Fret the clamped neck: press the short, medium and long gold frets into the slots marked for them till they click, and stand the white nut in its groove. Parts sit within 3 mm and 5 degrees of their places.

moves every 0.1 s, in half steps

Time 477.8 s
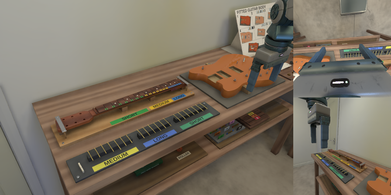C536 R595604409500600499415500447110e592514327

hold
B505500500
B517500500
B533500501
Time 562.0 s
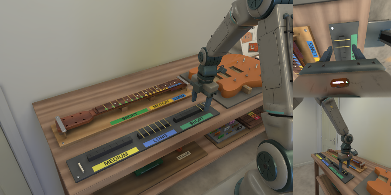C536 R561658447500600500553500415065e572531391

R501524499
hold
R500502500
hold
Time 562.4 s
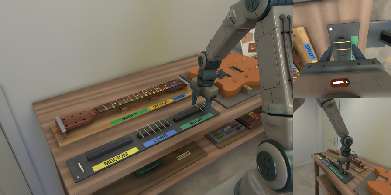C536 R561661447500600500553500415065e572533393

hold
R500500500500500500460
R500500500500500500460
R500500500500500500460
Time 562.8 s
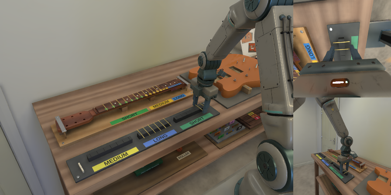C536 R561661447500600500553500415050e572533393

R500500500500500500490
R500494500500500500490
R500482500500500500490e496492487
R491468506e493488482
R477454517e490486482
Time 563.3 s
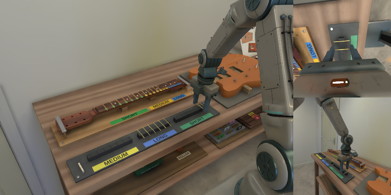C536 R561657447500600500553500415050e571531391

R457450531
R435458545
R419468555
R415476559
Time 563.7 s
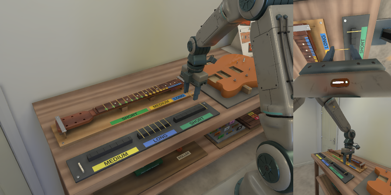C536 R549648456500600500553500415050e566532391

R413484560
R413492560
R418498559
R426504553
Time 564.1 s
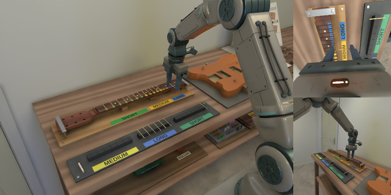C536 R531646469500600499553499416050e558541399

R442512541
R460518528501500501500
R479516515
hold
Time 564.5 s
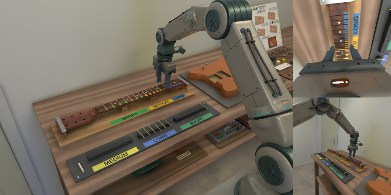C536 R522649475500600500554500416050e553549404

R499502501
hold
hold
R500510500
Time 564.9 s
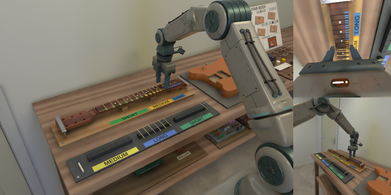C536 R521650475500600500554500416050e553549404

R503520500
R503522500
R500520500
R500520500
